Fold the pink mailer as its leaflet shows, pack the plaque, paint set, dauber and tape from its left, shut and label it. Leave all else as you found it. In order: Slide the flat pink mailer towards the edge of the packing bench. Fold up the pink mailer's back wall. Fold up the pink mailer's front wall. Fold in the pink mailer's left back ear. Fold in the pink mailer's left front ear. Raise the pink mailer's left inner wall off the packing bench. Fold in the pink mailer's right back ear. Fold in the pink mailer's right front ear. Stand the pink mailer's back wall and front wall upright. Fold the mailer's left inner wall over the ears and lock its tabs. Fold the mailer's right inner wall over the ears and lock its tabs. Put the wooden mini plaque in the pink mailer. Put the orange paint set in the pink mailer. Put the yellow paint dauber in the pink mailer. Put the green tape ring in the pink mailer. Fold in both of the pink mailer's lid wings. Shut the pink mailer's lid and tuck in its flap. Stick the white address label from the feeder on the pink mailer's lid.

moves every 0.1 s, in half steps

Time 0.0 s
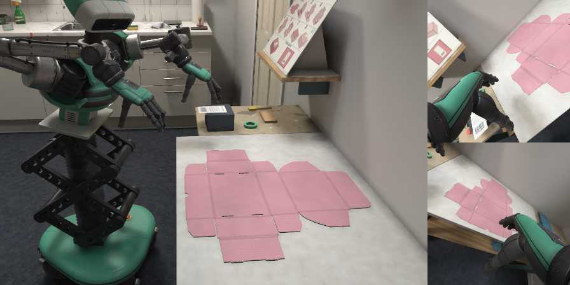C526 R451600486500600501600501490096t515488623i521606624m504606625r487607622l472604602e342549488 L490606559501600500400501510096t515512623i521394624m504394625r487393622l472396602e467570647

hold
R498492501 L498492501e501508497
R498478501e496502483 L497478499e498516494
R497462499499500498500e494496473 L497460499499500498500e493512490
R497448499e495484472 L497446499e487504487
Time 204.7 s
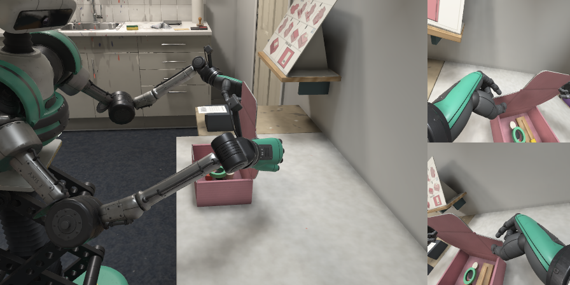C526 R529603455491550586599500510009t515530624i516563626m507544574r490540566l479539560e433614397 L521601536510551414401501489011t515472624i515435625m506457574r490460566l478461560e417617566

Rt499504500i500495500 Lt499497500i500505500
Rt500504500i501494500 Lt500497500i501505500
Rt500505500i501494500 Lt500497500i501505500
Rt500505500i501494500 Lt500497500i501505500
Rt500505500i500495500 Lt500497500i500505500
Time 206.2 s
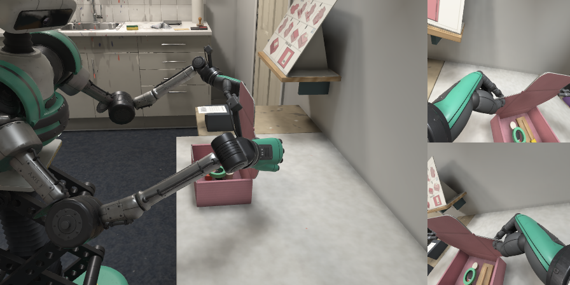C526 R529603455491550586599500510000t515539624i517551625m507544568r491540561l480539555e433614397 L521601536510551414401500489000t516462624i518450625m506457571r490460564l479461558e417617566

Rm500500497r499500497l500500498 Lm500500497r500500497
Lt502478491i503521490m500500497r500500497l501500498
Rm500500497r500501498l500501498 Lt503478491m500500497r500500497l500500498
hold
Lm500500497r500499497l500500498
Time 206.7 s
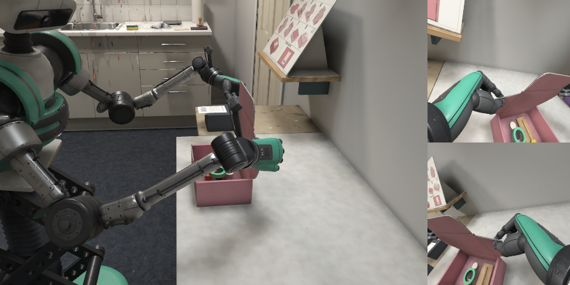C526 R529603455491550586599500510000t515539624i517551625m507544564r491541557l479540552e433614397 L521601536510551414401500489000t515462624i517450625m506456566r491460559l479461554e417617566

R497498499500504500500t503521491m500501499r499502499l500501499 L497500499500498500500
R487500499500516500500 L486500497500486500500
R476500500500528500500 L475500495500472500500m500499498r499499499l500499499
R468498502499534498500 L467498491500464500500
R468498507499536498500 L469498487500464500500
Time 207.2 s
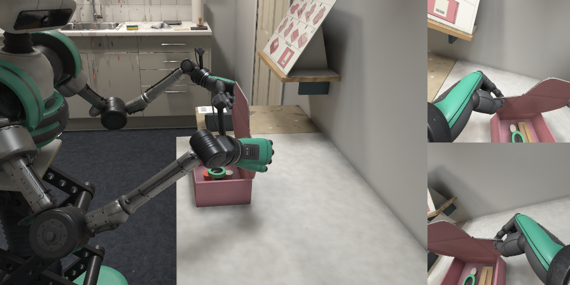C526 R526603455509551586600500490000t514540623i517551626m507545563r490542556l478541551e426618393 L517601535526551418405500470000t514461624i517450625m506456563r490459557l479460552e410623565

R469498511500536500500 L473498485500464500500m500499499r500499499l500499499
R470500516502536499500 L474500479500464500500
R471500522502534499500t505518493r500501499l500501500 L475500474500464500500
R472500526502534499500 L479500469500466500500t506482493r500499499l500499499
R472500531501534502500 L481500465500466500500
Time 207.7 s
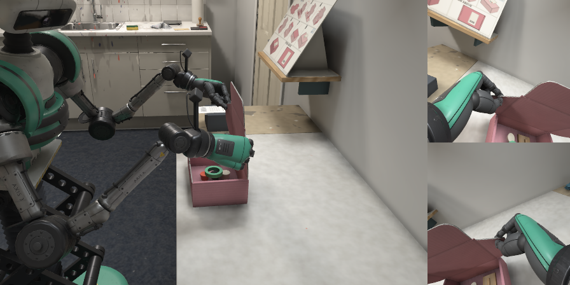C526 R520603457536550579591499459000t511544622i517554626m507545563r490543556l478542551e417626395 L512601533551551431420501441000t512456622i517446626m506455563r490458556l478459551e400631560

R475500534501536502500t506515494i504475489 L483500461499464498500t505484494i504526489e486520454
R477502537500536500500 L485500457499464498500e491514465
R476502540502534499500 L487500453500466500500e500506476
R478502546500534500500 L492500452500466500500e511502478
R483502546500536500500 L493498454500464500500t504480491i504525489e520498477
